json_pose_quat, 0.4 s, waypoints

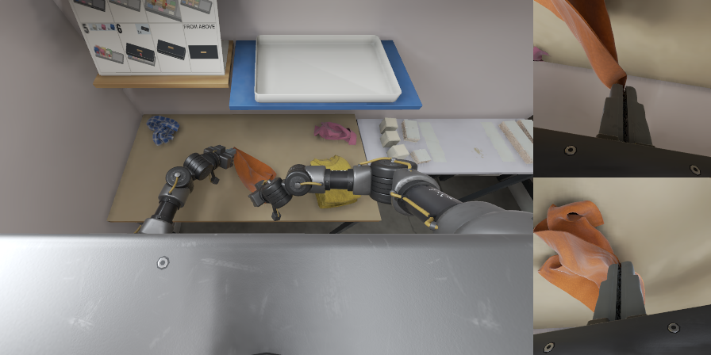R 412 35 862, 35 32 -88, -59 80 6, 2. L 593 147 887, 69 -41 -60, 46 89 -9, 2. Base. Head 0 64. Camera 113 0 1617, 44 0 -90, 0 -100 0
{"right": {"position": [0.412, 0.035, 0.862], "rotation": [0.221, -0.297, 0.923, 0.103], "gripper": 0.002}, "left": {"position": [0.593, 0.147, 0.887], "rotation": [0.426, 0.191, 0.873, -0.143], "gripper": 0.002}, "base": [0.000, 0.000, 0.000], "head": [0.001, 1.116]}

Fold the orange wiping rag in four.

{"right": {"position": [0.399, 0.014, 0.903], "rotation": [0.242, -0.345, 0.899, 0.120], "gripper": 0.000}, "left": {"position": [0.552, 0.170, 0.917], "rotation": [0.425, 0.109, 0.880, -0.182], "gripper": 0.000}, "head": [0.001, 1.115]}
